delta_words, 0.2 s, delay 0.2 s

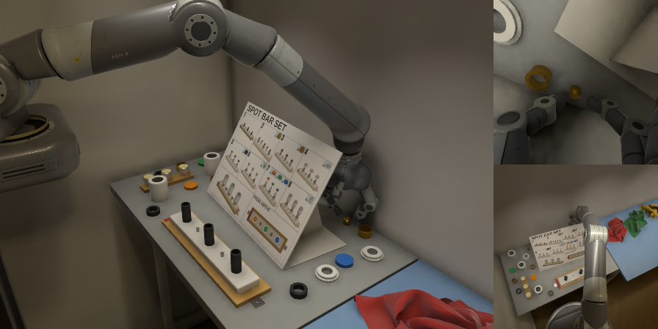R 255 620 962, 11 98 19, -86 0 51, 30, tips 0 -28 176, 30 118 163, 0 25 178, -30 118 163. Camera 664, -1 45 90, 100 2 0

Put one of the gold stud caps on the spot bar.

R right 1 down 10 tipaway 0 close 1t500500500i500506495m500500500r500506495
